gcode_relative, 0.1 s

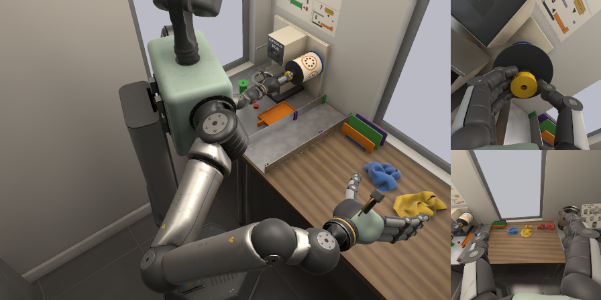R 321 -553 673, 90 32 -29, 33 -94 -3, 126, tips 0 -75 145, 23 74 147, 0 74 147, -23 74 147. L 615 440 218, 96 28 5, 17 -70 69, 37, tips 0 25 144, 23 -22 145, 0 -30 147, -23 -22 145. Base. Camera -100 -846 1317, 18 64 -75, 95 -32 -4

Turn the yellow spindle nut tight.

T1 G91 G1 X0.0 Y-0.4 Z-0.1
T2 G91 G1 X0.2 Y-0.6 Z-0.4 A9.9 B2.7 C0.7 S21.7
T2 M100 (thumb) 0.0 -1.6 -0.6
T2 M100 (index) 0.0 2.1 -0.6
T2 M100 (middle) 0.0 3.1 -0.7
T2 M100 (ring) 0.0 2.0 0.2
